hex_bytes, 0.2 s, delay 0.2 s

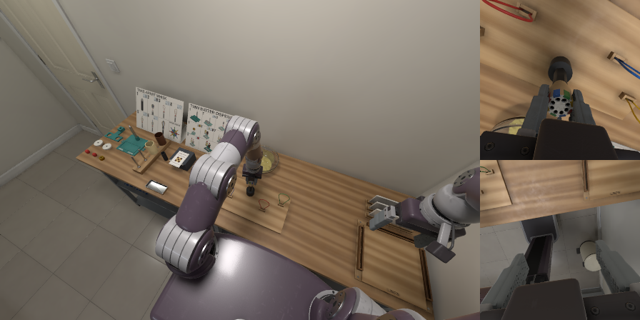R 403 486 140, 0 100 0, 91 0 -41, 94. L 61 834 503, 0 100 1, -99 0 17, 31. Base. Head 24 52. Camera 977, 0 79 61, 100 0 0

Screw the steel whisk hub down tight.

7FD8078018008008000008037FC7FE80080080067A800800800800800
